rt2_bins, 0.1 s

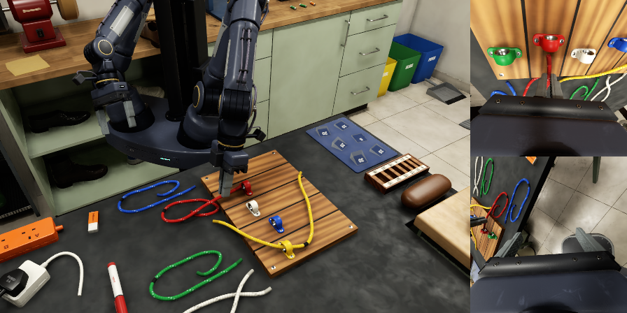R 291 -3 956, 44 39 -80, -1 -90 -44, 110. L 384 371 907, 33 -3 -94, 62 76 19, 6. Camera 979 638 1558, -72 -28 -64, -36 93 -1

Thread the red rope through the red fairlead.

0 128 128 128 128 128 128 0 126 131 127 130 130 129 254
